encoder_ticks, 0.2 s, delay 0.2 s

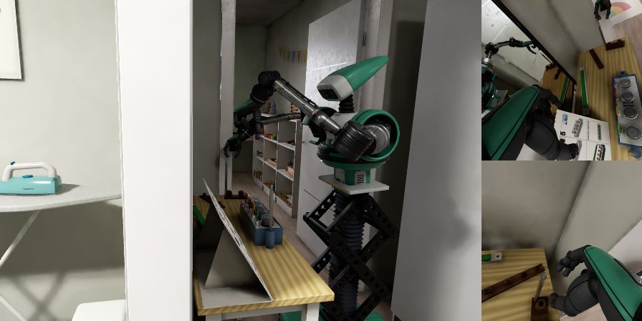R joints 67 111 -70 120 71 -42 65, 424 -481 243, 22 24 -95, 80 -60 3, 38, tips 15 21 124, 24 73 125, 6 73 125, -10 40 66, -21 39 60. L joints 92 46 -54 92 98 -88 -13, 505 147 424, 0 0 -100, -50 87 0, 48, tips 15 -4 124, 15 -90 125, 6 -44 74, -10 -41 66, -22 -40 60. Torso joints 289. Base. Camera 826 1310 549, -24 -95 -18, -97 24 3
2806,3316,1249,3414,2854,1568,2793,38,15,21,124,24,73,125,6,73,125,-10,40,66,-21,39,60,3090,2573,1436,3095,3164,1043,1904,48,15,-4,124,15,-90,125,6,-44,74,-10,-41,66,-22,-40,60,289,0,0,2048

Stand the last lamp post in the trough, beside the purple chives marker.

2753,3240,1123,3353,2624,1683,2988,38,15,20,125,24,74,125,6,74,125,-10,40,66,-21,39,59,3090,2573,1436,3095,3164,1043,1903,48,15,-4,124,15,-90,125,6,-44,74,-10,-41,66,-21,-40,60,289,0,0,2048
